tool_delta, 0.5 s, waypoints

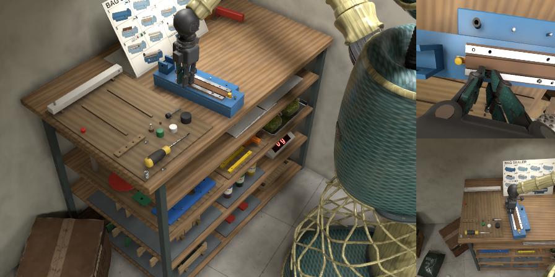R -75 1194 1517, -4 100 -3, 73 0 -69, 15. Base. Camera 1276, 0 70 71, 100 0 0

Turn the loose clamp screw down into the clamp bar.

R504508500494500379500 B500500500
